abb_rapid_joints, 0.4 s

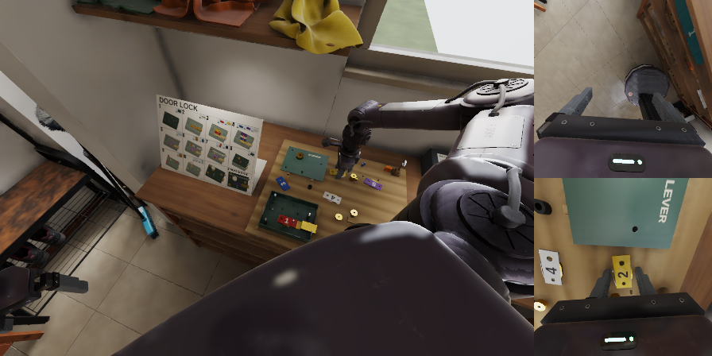R joints 87 76 -125 79 -53 6 -133, 390 -540 31, 0 0 -100, 75 -67 0, 44. L joints -11 120 10 136 -67 18 146, 333 310 264, 0 0 -100, 0 -100 0, 110. Torso joints 799. Base. Head -30 56. Camera 117 -37 698, 49 -28 -83, -50 -86 0
T_ROB_R: MoveAbsJ [87.2,76.5,-124.6,79.2,-53.0,5.6,-133.3], vmax, fine, tool0;
T_ROB_R: g_MoveTo 43.9;
T_ROB_L: MoveAbsJ [-10.6,119.7,10.4,136.4,-66.8,18.4,145.7], vmax, fine, tool0;
T_ROB_L: g_MoveTo 110.0;
Set_torso [798.7];
Set_base [0.0,0.0,0.0];
Set_head [-30.2,55.5];

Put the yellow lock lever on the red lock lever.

T_ROB_R: MoveAbsJ [87.1,76.4,-124.6,79.0,-52.9,5.7,-133.3], vmax, fine, tool0;
T_ROB_R: g_MoveTo 19.9;
T_ROB_L: MoveAbsJ [-10.7,119.7,10.4,136.4,-66.8,18.4,145.7], vmax, fine, tool0;
Set_base [-0.1,0.0,0.0];
Set_head [-30.1,55.5];
